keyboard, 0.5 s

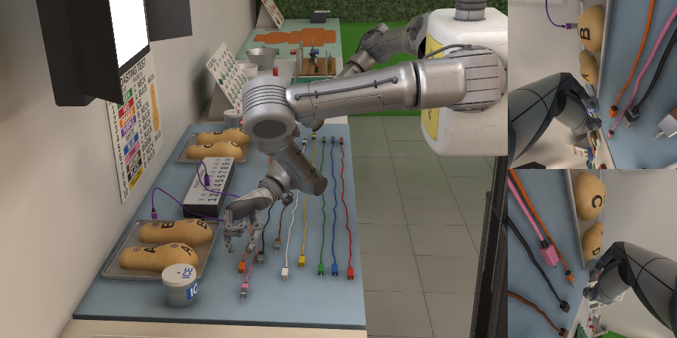R 23 742 2011, 10 59 80, -99 0 12, 12, tips 15 30 134, 16 71 136, 7 47 80, -11 44 71. L -67 746 1213, -9 58 -81, 99 0 -11, 12, tips 15 -31 134, 17 -71 135, 7 -47 80, -11 -43 71. Base. Camera 801, -2 41 91, 100 5 0

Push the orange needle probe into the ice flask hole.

R> f1 w1 i1 x1 L> d1 f1 s1 x1
